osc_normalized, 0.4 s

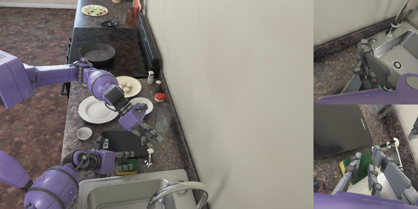R 572 243 52, 46 66 -60, 86 -16 49, 25. L 664 313 156, 81 -12 -58, 6 -96 28, 0. Camera 800 -252 906, -18 70 -68, 93 35 10

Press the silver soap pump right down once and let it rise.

[0.003, 0.004, -0.048, -0.001, 0.006, 0.002, 0.77, 0.024, 0.006, -0.087, 0.000, 0.000, 0.000, 0.98]
